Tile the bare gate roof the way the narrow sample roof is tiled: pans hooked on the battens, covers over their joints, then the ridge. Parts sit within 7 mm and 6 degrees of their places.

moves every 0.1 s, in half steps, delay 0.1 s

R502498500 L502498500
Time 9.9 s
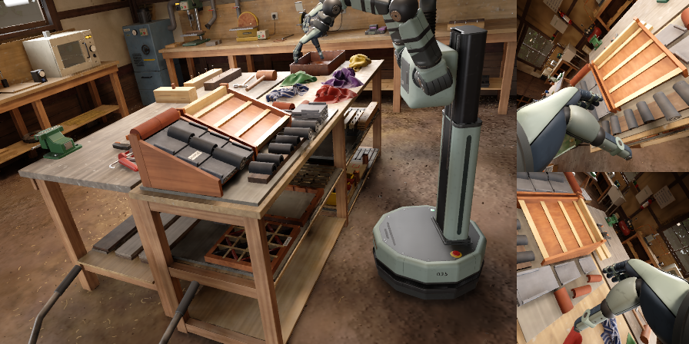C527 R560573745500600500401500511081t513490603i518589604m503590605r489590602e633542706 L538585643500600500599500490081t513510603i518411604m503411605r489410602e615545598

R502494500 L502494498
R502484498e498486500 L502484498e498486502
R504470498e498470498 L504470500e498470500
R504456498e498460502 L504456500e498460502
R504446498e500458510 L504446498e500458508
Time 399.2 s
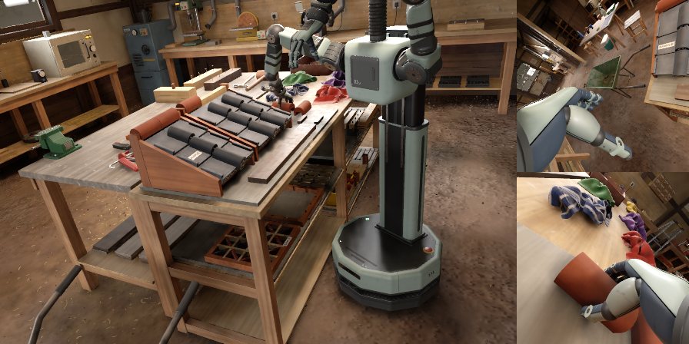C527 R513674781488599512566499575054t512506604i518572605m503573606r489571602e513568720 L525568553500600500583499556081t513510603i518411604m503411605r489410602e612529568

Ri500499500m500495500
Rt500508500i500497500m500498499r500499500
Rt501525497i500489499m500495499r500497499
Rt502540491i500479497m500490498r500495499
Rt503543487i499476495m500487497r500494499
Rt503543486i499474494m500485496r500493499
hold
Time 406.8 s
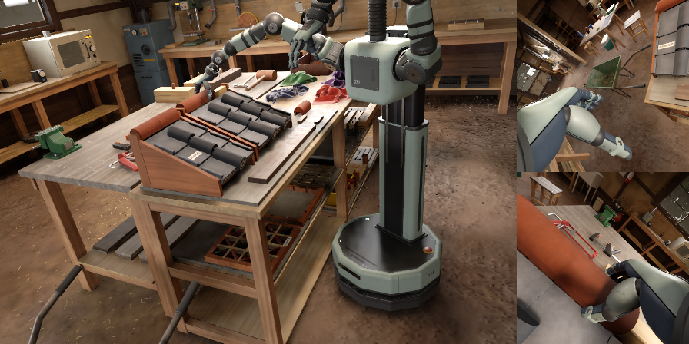C527 R418626708492598483409500542054t512505605i517572605m503572605r489572602e511553690 L525568553500600500583499556081t513510603i518411604m503411605r489410602e613529568

Rt501492499i500510500m500510500r500510500
Rt501496500i501505500m501506500r501506500
Ri501501500m501502500r501502500
R504498500t500502501i501498500m501498500r500499500
Ri500498500m500497500r500498500
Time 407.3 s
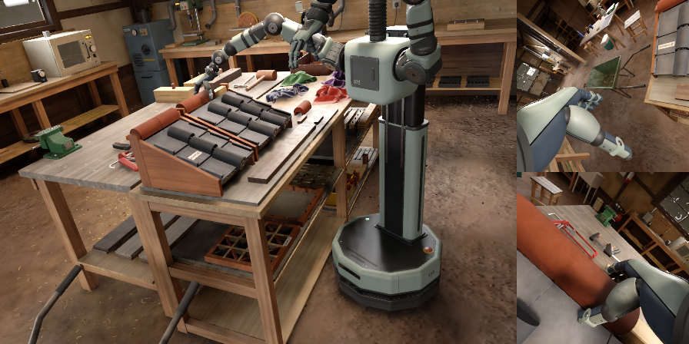C527 R418626708492598483409500542070t513498604i518581605m504581605r490581602e511554690 L525568553500600500583499556081t513510603i518411604m503411605r489410602e613529568

Ri500498500
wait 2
R502494500 L504494500
R502482500e496490494 L504484500e494486500
R504466500e496472494 L504468500e496468498
R504452498e498460496 L504454498e496458500
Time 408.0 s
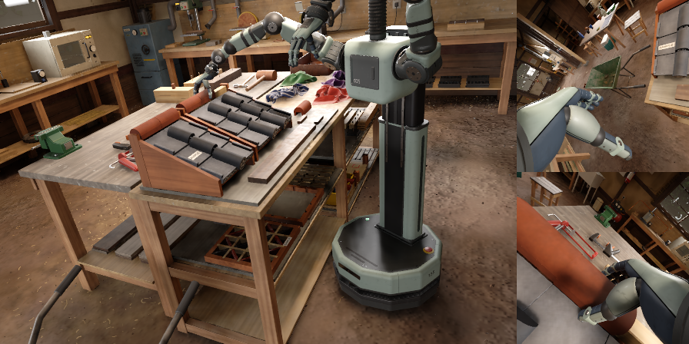C527 R418623708492598483409500542066t513500605i518579605m503579605r489580602e511553690 L525566553500600500583499556081t513510603i518411604m503411605r489410602e613528568

R506444498e500458500 L504446498e494456508
R504444498e500458500 L504448500e492458508
R502456500e496464500 L504456500e494460502
R502460500e496464500 L502460500e494460498
R504458500e496462500 L502458498e496458500
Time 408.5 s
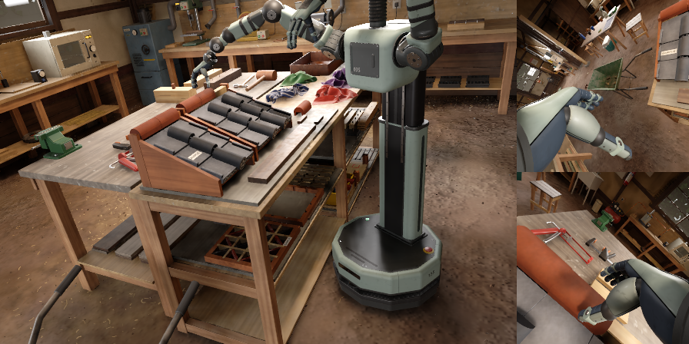C527 R418611708492598483409500542066t513500605i518579605m503579605r489580602e511541689 L525553553500600500583500556081t513510603i518411604m503411605r489410602e612516569

R504456498e498460498 L504458498e496458500
R504458498e496464498 L506462500e496460496
R504470498e494470500 L506474500e496466492
Re494488500 L504488500e496482494
hold
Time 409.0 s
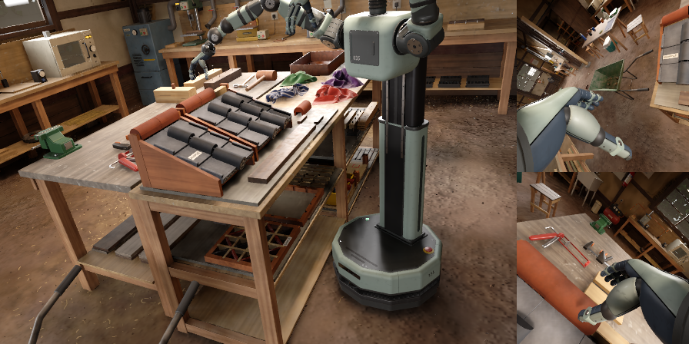C527 R418601708492598483409500542066t513500605i518579605m503579605r489580602e511530689 L525544553500600500583500556081t513510603i518411604m503411605r489410602e613505568

hold
hold
hold
B500501499
B501506489
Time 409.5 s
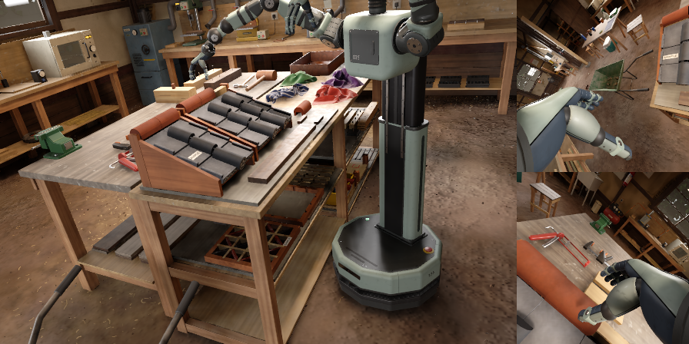C527 R418602708492598483409500542066t513500605i518579605m503579605r489580602e511530689 L525544553500600500583499556081t513510603i518411604m503411605r489410602e613505568

B501515472
L504500496 B502525454
B503532442
B504534437
B503532440
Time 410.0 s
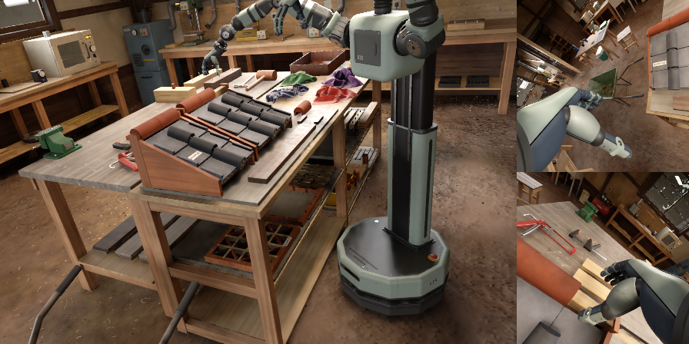C527 R433602726490598485417500555066t513500605i518579605m503579605r489580602e521529693 L517544557500600500590499544081t513510603i518411604m503411605r489410602e607505560

B502527449
B501519465
R500502506 B501509483
hold
hold
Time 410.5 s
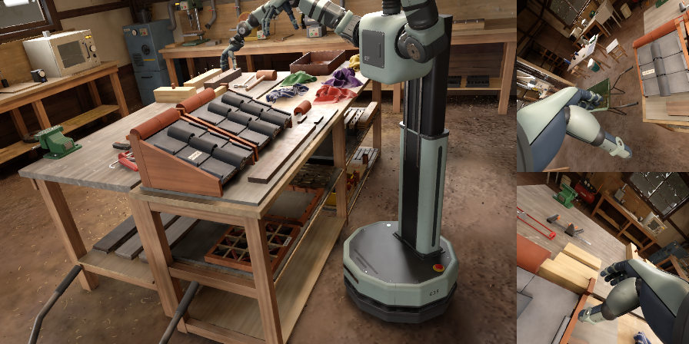C527 R450601740488598486425500566066t513500605i518579605m503579605r489580602e534530697 L510544561500600500595499531081t513510603i518411604m503411605r489410602e598505552

hold
hold
hold
hold
hold
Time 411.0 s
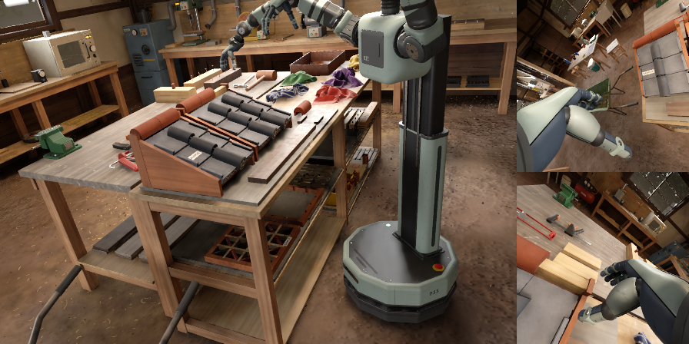C527 R450601741488598486425500566066t513500605i518579605m503579605r489580602e534529697 L510544562500600500595499531081t513510603i518411604m503411605r489410602e598505552

hold
hold
R514504502502498500500t500498500i500502500m500502500r500502500
R528510505504494498500t500496500i500504500m500504500r500504500
R550520509504490498500i500503500r500503500
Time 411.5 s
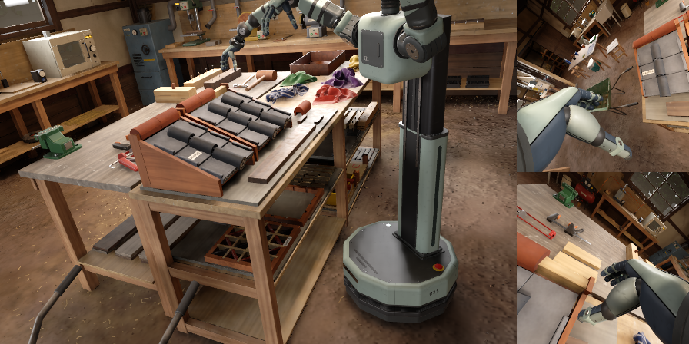C527 R451603741488598487424500565068t513499605i518580605m503579606r489580602e534529697 L510544562501600500595499531081t513510603i518411604m503411605r489410602e598505552

R572532516504488498500
R587544521506486498500
R591550523506486498500
R591552523504488496500
R593554523502488496500
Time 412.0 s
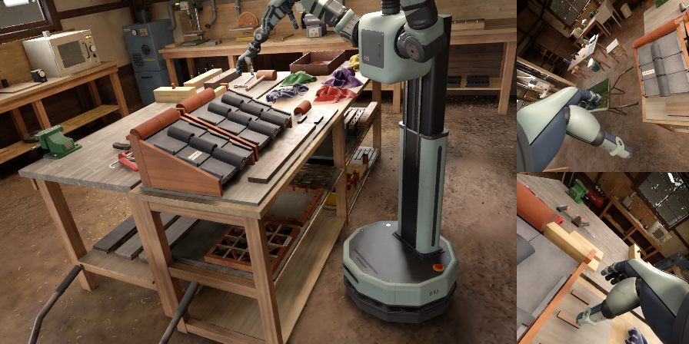C527 R471614747492599491417498555074t513496605i518583605m503582605r489583602e539525700 L510544562500600500595499531081t513510603i518411604m503411605r489410602e598505552

R591556523502490498500
R591556523502490498500
R589556525500492500500
R589558525500494500500
R589560523500494500500
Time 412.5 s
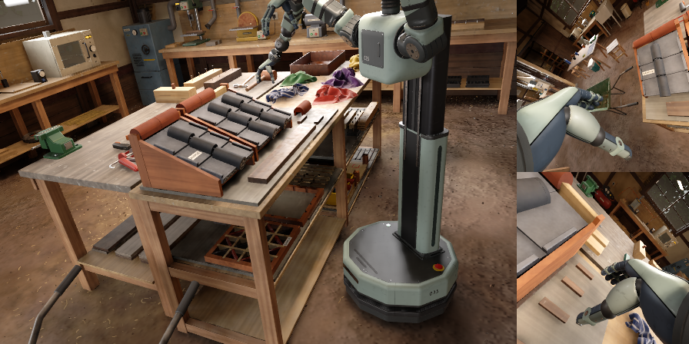C527 R495629753494599491412499548074t513496605i518583605m503582605r489583602e543527710 L510544562500600500595499531081t513510603i518411604m503411605r489410602e598505552

R587560523498494500500
R587562523498496500500
R587564525498496502500
R587566525496498502500
R583564524496500502500
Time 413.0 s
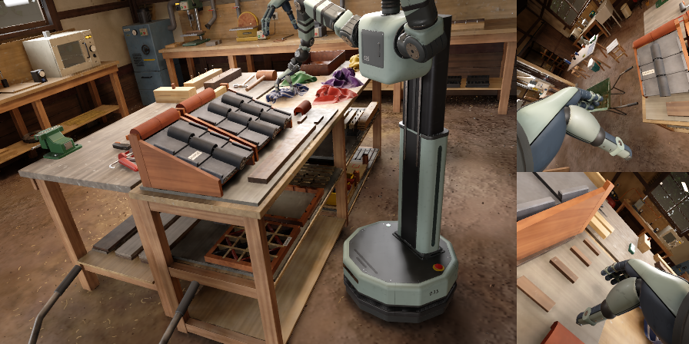C527 R519647760494599490410499544074t513496605i518583605m503582605r489583602e548538726 L510544562500600500595499531081t513510603i518411604m503411605r489410602e598505552

R577562520494500502500
R570556518494500502500
R550540513496500502500
R532524507498500502500
R514510502
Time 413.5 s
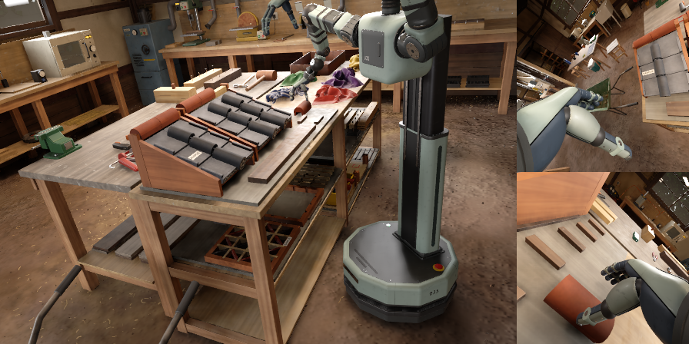C527 R536661765493599485410500544074t513496605i518583605m503582605r489583602e556554739 L510544562500600500595500531081t513510603i518411604m503411605r489410602e598505552

hold
R502498498
hold
hold
hold
R502498500
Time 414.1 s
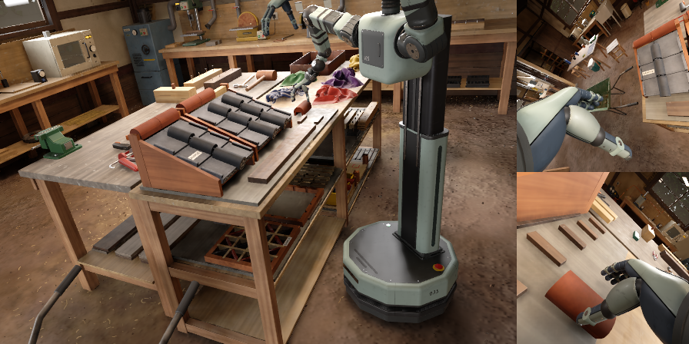C527 R537662765493599485410500544074t513496605i518583605m503582605r489583602e558556740 L510544562500600500595499531081t513510603i518411604m503411605r489410602e598505552

R502498500
R502498500
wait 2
R508508498500502500500
R512520496
R512532496
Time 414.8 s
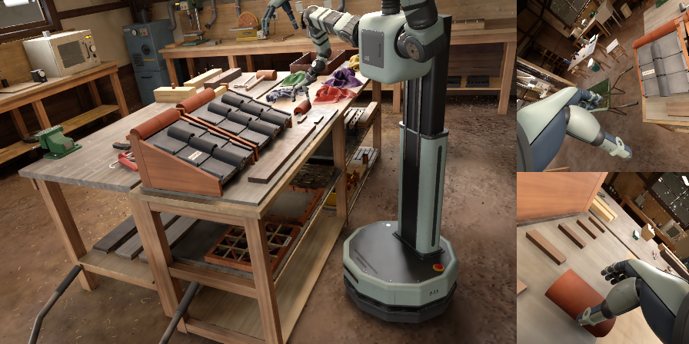C527 R537664765493599485410500544074t513496605i518583605m503582605r489583602e558556740 L510544562500600500595499531081t513510603i518411604m503411605r489410602e598505552

R508540496502502498500
R506540496
R502532498500500500500
R502522498
R502512498
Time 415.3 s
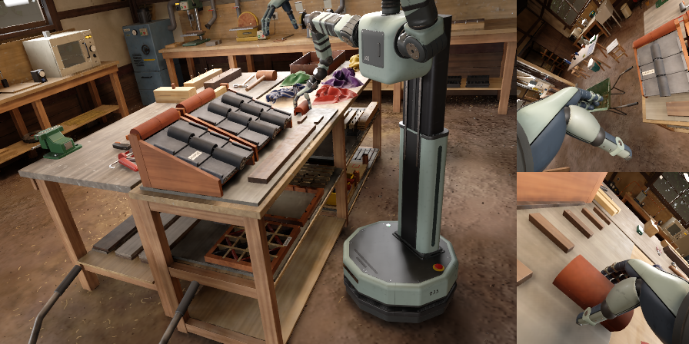C527 R538673765494599485411501545074t513496605i518583605m503582605r489583602e562563743 L510544562500600500595499531081t513510603i518411604m503411605r489410602e598505552

R502506498
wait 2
Ri500498500m500499500r500498500
Rt500504500i500495500m500496500r500495500
Rr500495500
Ri500496500m500496500r500494500
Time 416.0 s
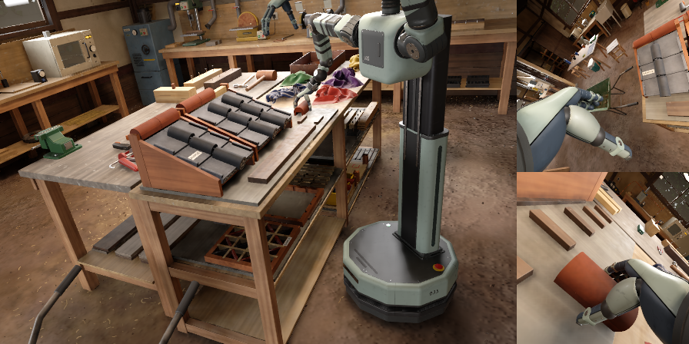C527 R539675765494599485411501545071t513497605i518580605m503581605r489581602e563565744 L510544562500600500595499531081t513510603i518411604m503411605r489410602e598505552

Rt500503500i500496500m500495500r500494500
Rt500503500i500495500m500495500r500495500
Rt500503500i500495500m500495500r500495500
Rt500503500i500495500m500495500r500495500
Rt500503500i500495500m500495500r500495500
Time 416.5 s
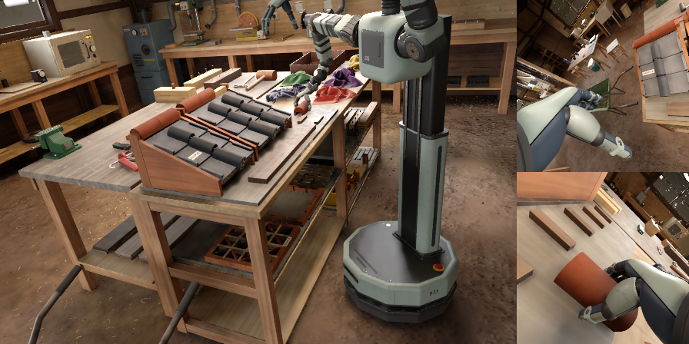C527 R539675765494599485411501545059t513502605i518573605m503574605r490573602e563565744 L510544562500600500595499531081t513510603i518411604m503411605r489410602e598505552

Rt500503500i500495500m500495500r500501500
Rt500503500i500501500m500495500r500502500
Rt500499500i500499500m500500499r500500501
Rt500515499i500491499m500496499r500498500
Rt502532495i499482497m500491498r500496500
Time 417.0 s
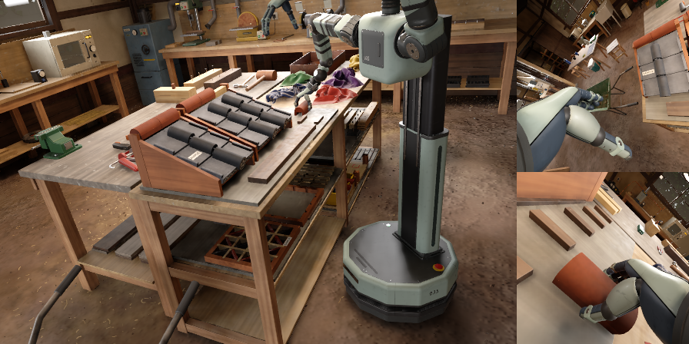C527 R539675765494599485411501545054t513504605i518570605m503570605r489571602e563565744 L510544562500600500595499531081t513510603i518411604m503411605r489410602e598505552

Rt503543489i499476495m500487497r500494499
Rr500494499
Rt503543487i500474494m500485497r500494499
hold
Rr501494500
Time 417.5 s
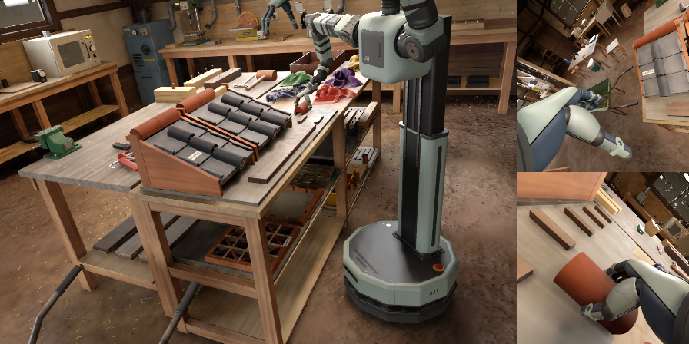C527 R539675765494599485411501545049t514507605i517569605m503569605r489569602e563565744 L510544562500600500595499531081t513510603i518411604m503411605r489410602e598505552

R502494498
R502486498
R500474500
R494464498502498502500
R482454495504496502500
R460444493504496502500
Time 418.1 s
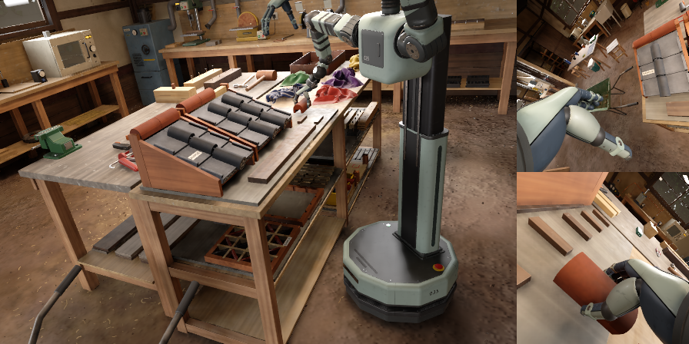C527 R537670765493599486410500544049t514507605i517569605m503569605r490569602e561562742 L510544562501600500595499531081t513510603i518411604m503411605r489410602e598505552

R438438492506494502500
R422434488506494504500
R416432484504494504500e475442465
R412430481504494502500
R414432482504496502500t501542487m501485496r500494499
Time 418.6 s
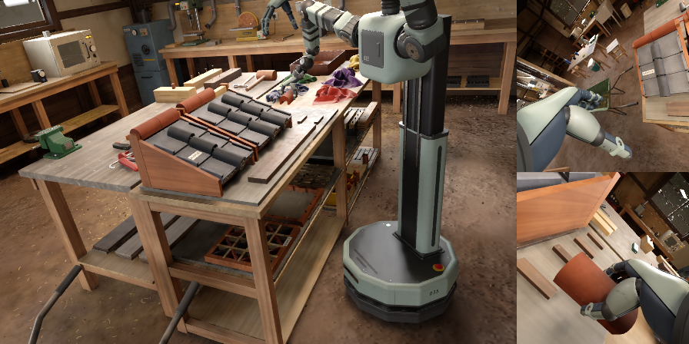C527 R518654762491599490408496539049t514507605i518569605m503569605r490569602e553548735 L510544562501600500595499531081t513510603i518411604m503411605r489410602e598505552

R415434480
R413436477502498502500
R411436477502496500500
R411436475502498500500
R413438473
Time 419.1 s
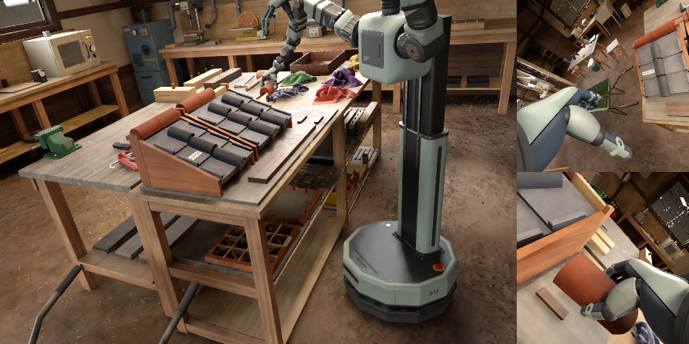C527 R493638757491599492407494537049t513507605i518568605m503568605r489568602e546536723 L510544562500600500595499531081t513510603i518411604m503411605r489410602e598505552

R413438471
R411440471
R411442471498500500500
R411442469498502500500
R411444467498504500500
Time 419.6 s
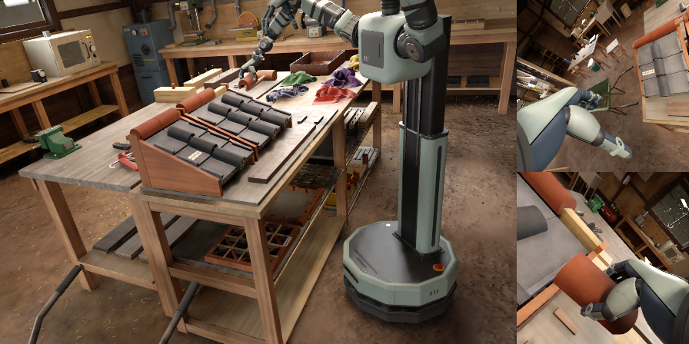C527 R469623750491599491407495537049t513507605i518568605m503568605r489568602e541532713 L510544562500600500595499531081t513510603i518411604m503411605r489410602e598505552

R409446465498504498500
R409448465496504498500
R411454465496504498500
R415466468496504500500
R431480472496504500500
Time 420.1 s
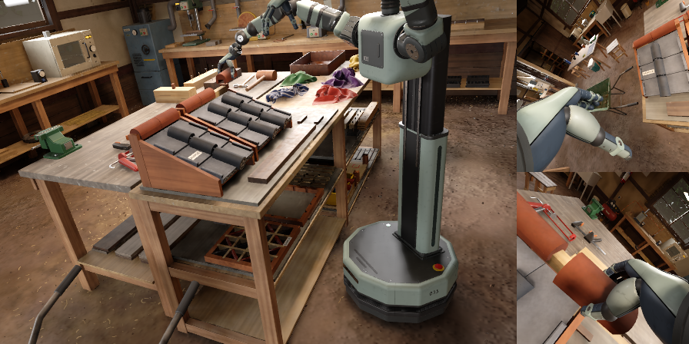C527 R443611740493599488409498541049t513507605i518568605m503568605r489568602e533539707 L510544562500600500595499531081t513510603i518411604m503411605r489410602e598505552

R451492477496506500500
R472504485498504500500
R488510492498502500500
R500506496
hold
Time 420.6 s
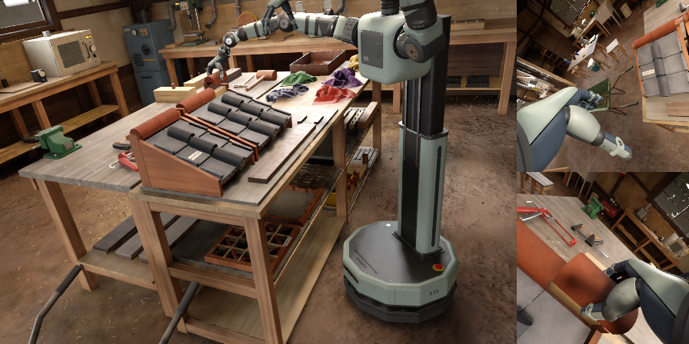C527 R433613736494599485410501544049t513507605i518568605m503568605r489568602e526554706 L510544562500600500595499531081t513510603i518411604m503411605r489410602e599505552

hold
R506494496
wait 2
R508494496
R510494496
hold
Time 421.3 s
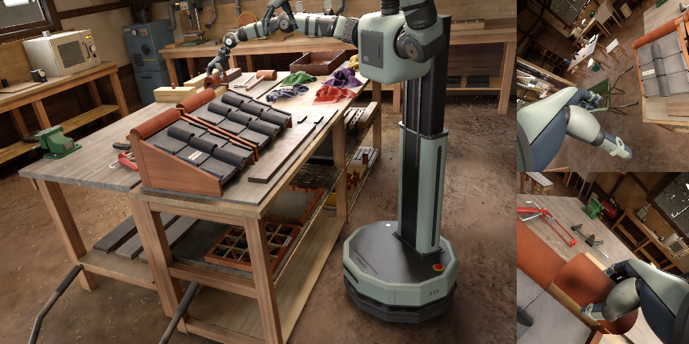C527 R433613736494599485410501544049t513507605i518568605m503568605r489568602e526555706 L510544562501600500595499531081t513510603i518411604m503411605r489410602e599505552

hold
hold
R506494496
R504496498
R502500502498498504500
R502508504
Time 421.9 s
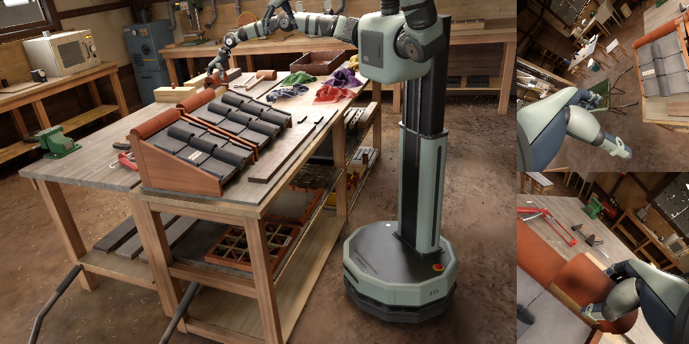C527 R433613736493599485410501544049t513507605i518568605m503568605r489568602e526554706 L510544562500600500595499531081t513510603i518411604m503411605r489410602e599505552

R504514500
R502512492
R500508486
R500506484
R504512490
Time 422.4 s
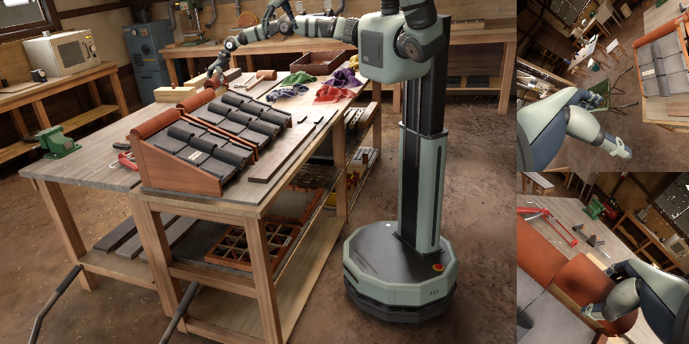C527 R432617736492598484410500543049t513507605i518568605m503568605r489568602e526558706 L510544562501600500595499531081t513510603i518411604m503411605r489410602e599505552

R506518494
R506520496
R506520496
R506516498
R506510498
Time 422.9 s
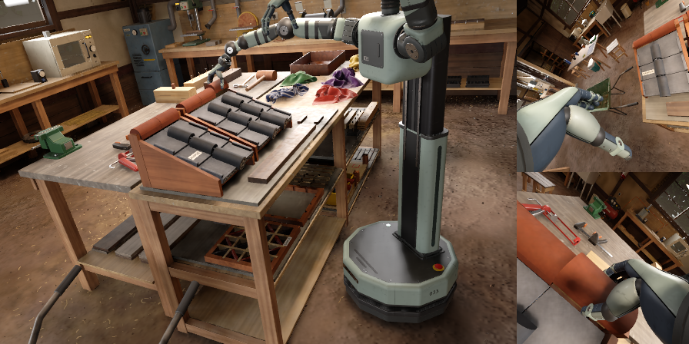C527 R431623735492598484410500544049t513506605i518568605m503568605r489568602e525562706 L510544562500600500595499531081t513510603i518411604m503411605r489410602e598505552

R508506498
R508502498
hold
hold
hold
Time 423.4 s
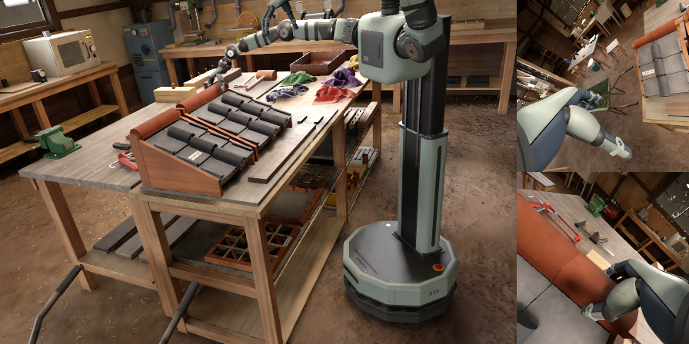C527 R431626735492598484410500543049t513506605i518568605m503568605r489568602e525564706 L510544562500600500595499531081t513510603i518411604m503411605r489410602e599505552

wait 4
R508496496t500525496i500486498m501492499r500497500
Rt500502500i500499500m500499500r500499500
Rt500499500i500501500m500501500r500501500
hold
Rt499500500i500501500m500501500r500501500
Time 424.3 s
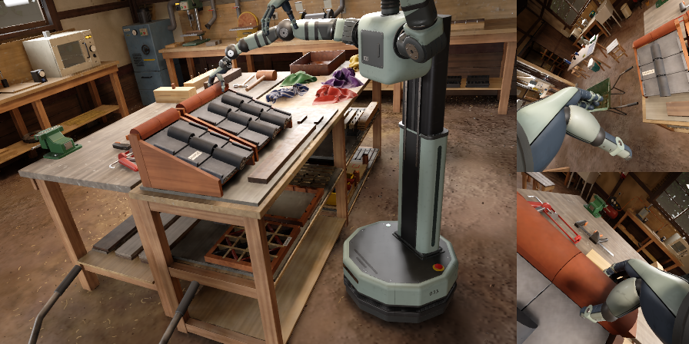C527 R432626735492598484410500544053t513504605i518570605m503570605r489569602e525563706 L510544562500600500595499531081t513510603i518411604m503411605r489410602e599505552

Rm500501500r500501500
R506496498t500496500i500504500m500504500r500505500
Rt500494499i500508500m500508500r500508500
Ri500510500m500509500r500509500
Rt500498500i500506500m500506500
Ri500501500m500501500r500502500
Rt500501501
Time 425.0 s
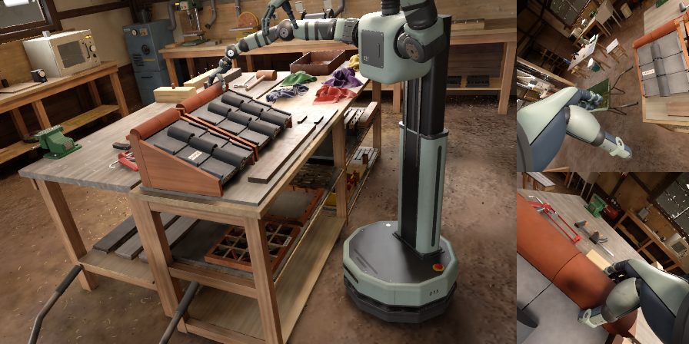C527 R432625735492598484410500543069t513498604i518580605m503579606r489579602e525563706 L510544562500600500595499531081t513510603i518411604m503411605r489410602e598505552

hold
Rt500501500
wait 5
R504498496
hold
hold
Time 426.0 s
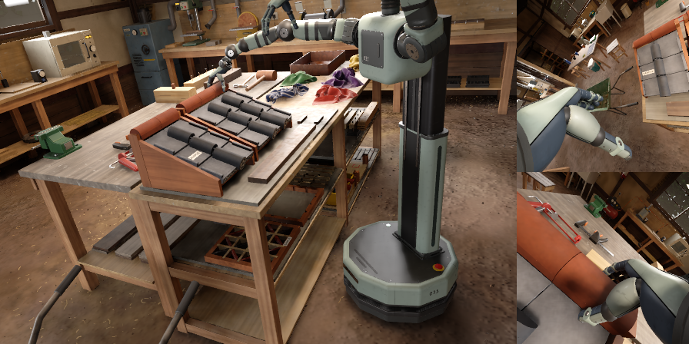C527 R432626735492598484410500543067t512500604i518579605m503579606r489579602e525564706 L510544562500600500595499531081t513510603i518411604m503411605r489410602e598505552

hold
R504482498
R506468498498498502500t500498500i500502500m500502500r500502500
R510450500496490504500t500495500i500505500m500506500r500505500
R518438505494480506500t500492499i500506500m500509500r500508500
R534436515492474508500t500492499i500507499m500509500r500509500
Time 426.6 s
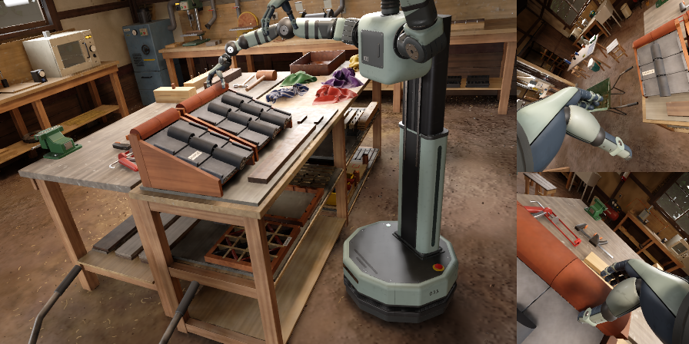C527 R432620735492598483409499541071t512498605i518581605m503581606r489581603e526561708 L510544562501600500595499531081t513510603i518411604m503411605r489410602e598505552

R553442528490470510500i500505499
R577454538490470512500
R597466543490472512500
R609476537492478508500
R611480531494486506500
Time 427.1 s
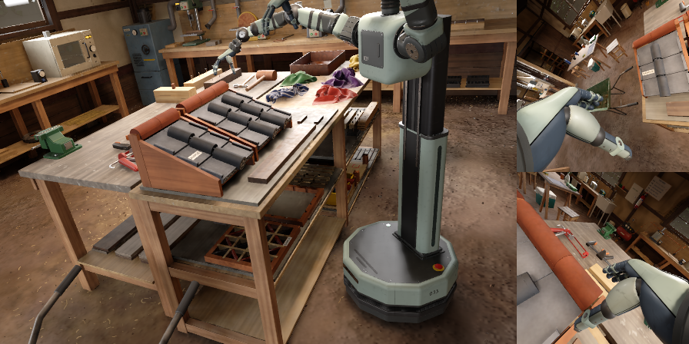C527 R447607744489595472402493517081t512490603i518589604m503589606r489590602e538549721 L510544562501600500595499531081t513510603i518411604m503411605r489410602e598505552

R611480523
R613480519
R614476511502506496500e541426479
R614472505504514492500e521424451
R610462497508522490500e502424422
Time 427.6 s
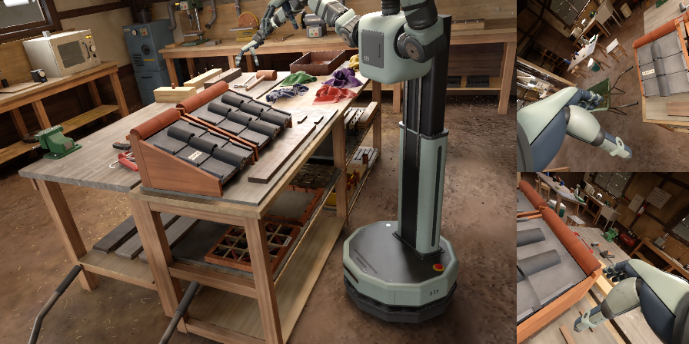C527 R476602750488594469401491512081t512490603i518589604m503589606r489590602e553530724 L510544562501600500595499531081t513510603i518411604m503411605r489410602e598505552

R604458493510528488500e493432406
R590456493510532486500e489444404
R574462496510532488500e492458414
R552474501510524490500
R532484507506516492500
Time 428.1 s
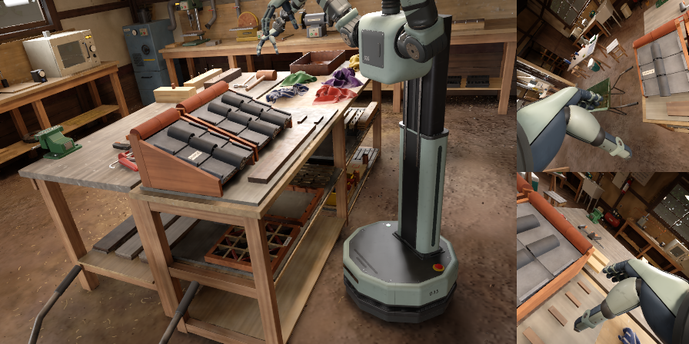C527 R502592750490598480407498536081t512490603i518589604m503589606r489590602e553513701 L510544562500600500595499531081t513510603i518411604m503411605r489410602e598505552

R516492506502508496500
hold
hold
hold
hold
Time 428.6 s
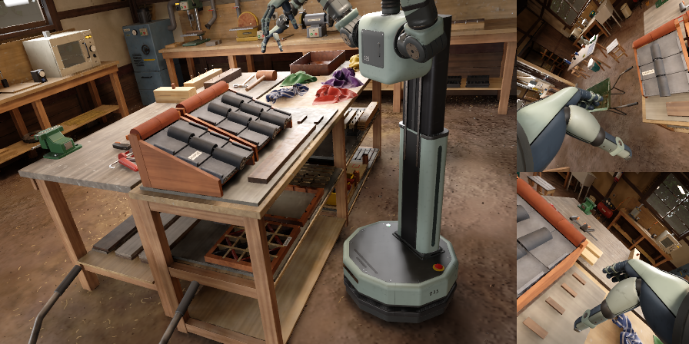C527 R506590752492598484410500543081t512490603i518589604m503589606r489590602e554511697 L510544562500600500595499531081t513510603i518411604m503411605r489410602e598505552

hold
R502500498
R500500500
R500500500
hold
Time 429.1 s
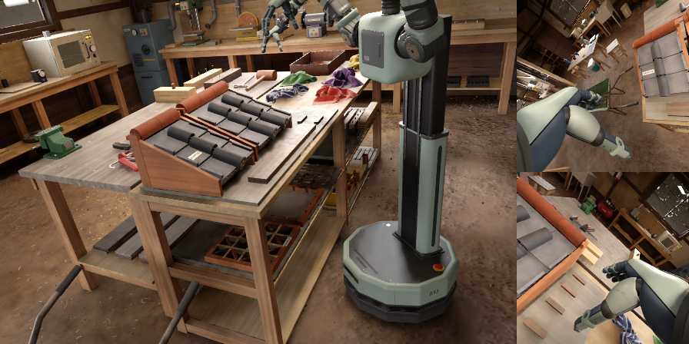C527 R505590751492598484410500543081t512490603i518589604m503589606r489590602e553511697 L510544562500600500595499531081t513510603i518411604m503411605r489410602e598505552

hold
hold
hold
hold
hold
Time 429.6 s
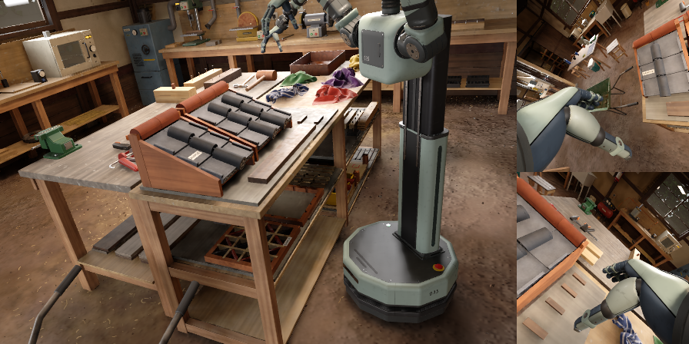C527 R505591751492598484410500543081t512490603i518589604m503589606r489590602e553511697 L510544562500600500595499531081t513510603i518411604m503411605r489410602e598505552

hold
hold
hold
hold
hold
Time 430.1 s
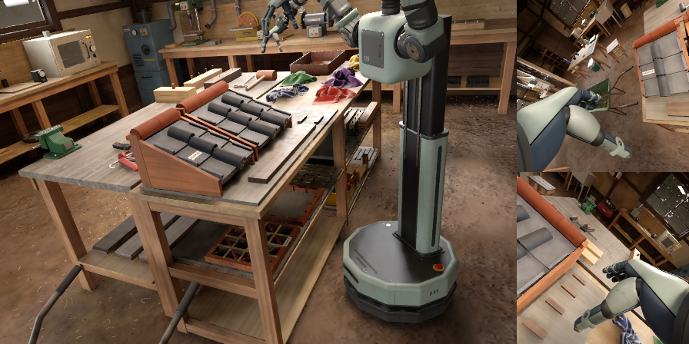C527 R505591751492598484410500543081t512490603i518589604m503589606r489590602e553511697 L510544562500600500595499531081t513510603i518411604m503411605r489410602e598505552

done
